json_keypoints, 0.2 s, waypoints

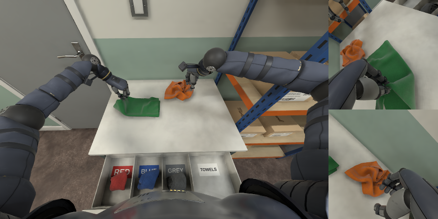R 572 -183 972, 0 0 -100, 100 8 0, 33, tips 15 23 124, 21 71 125, 4 71 125, -13 71 122, -28 73 109. L 595 198 891, 1 10 -99, 14 99 10, 0, tips 15 -40 126, 22 -54 127, 4 -53 125, -12 -47 122, -28 -49 109. Base. Head -5 52. Camera 125 -6 1355, 61 -5 -79, -9 -100 0
{"right": {"points": [572.0, -182.9, 1092.3, 546.3, -185.1, 972.2, 598.7, -181.1, 972.4], "thumb": [15.0, 23.0, 124.3], "index": [21.0, 70.6, 125.1], "middle": [4.1, 70.6, 124.8], "ring": [-12.5, 71.2, 121.9], "little": [-27.7, 72.6, 109.3]}, "left": {"points": [593.5, 185.5, 1010.0, 596.2, 207.4, 891.6, 593.4, 187.7, 889.6], "thumb": [14.6, -40.3, 125.7], "index": [21.6, -53.7, 126.5], "middle": [3.6, -53.2, 125.4], "ring": [-12.3, -46.7, 121.8], "little": [-27.5, -48.8, 109.4]}, "base": [0.0, 0.0, 0.000], "head": [-0.088, 0.907]}

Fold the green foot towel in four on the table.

{"right": {"points": [572.3, -182.8, 1092.3, 546.5, -185.0, 972.2, 599.0, -181.0, 972.4], "thumb": [14.8, 23.2, 124.3], "index": [20.9, 70.9, 125.0], "middle": [4.0, 70.5, 124.9], "ring": [-12.5, 71.4, 121.9], "little": [-28.1, 72.9, 109.2]}, "left": {"points": [591.5, 165.9, 1019.9, 594.6, 192.0, 902.4, 591.9, 172.4, 899.6], "thumb": [20.1, -81.7, 104.1], "index": [18.8, -30.7, 115.2], "middle": [4.8, -41.7, 119.7], "little": [-27.5, -49.3, 109.3]}, "head": [-0.086, 0.907]}
